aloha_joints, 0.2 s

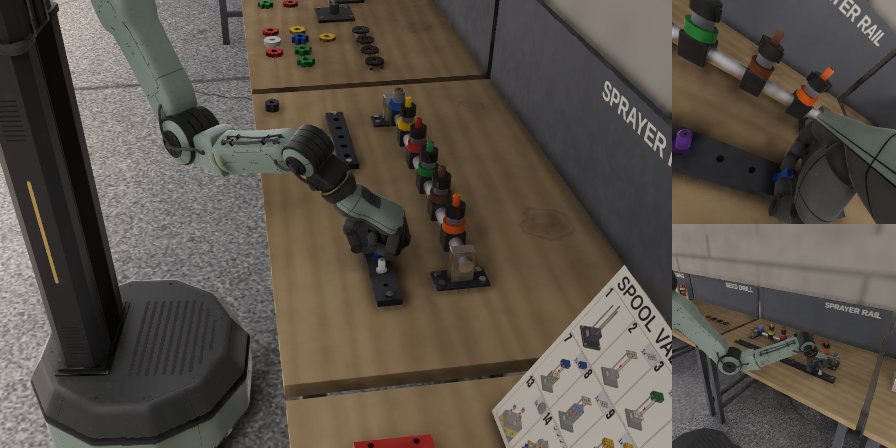R joints 44 29 83 21 -81 -33, 605 -391 819, 0 0 -100, 99 -16 0, 0, tips 23 41 128, 25 68 130, 8 52 82, -13 48 73. Torso joints 580. Base. Camera 501 -1509 1685, 2 82 -58, 100 -3 -1
[0.775, 0.503, 1.450, 0.364, -1.416, -0.574, 0.00, 0.023, 0.041, 0.128, 0.025, 0.068, 0.130, 0.008, 0.052, 0.082, -0.013, 0.048, 0.073, 0.580, 0.000, 0.000, 0.000]

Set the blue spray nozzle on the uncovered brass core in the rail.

[0.767, 0.509, 1.502, 0.357, -1.467, -0.547, 0.00, 0.023, 0.045, 0.126, 0.026, 0.062, 0.128, 0.008, 0.052, 0.078, -0.013, 0.049, 0.070, 0.580, 0.000, 0.000, 0.000]
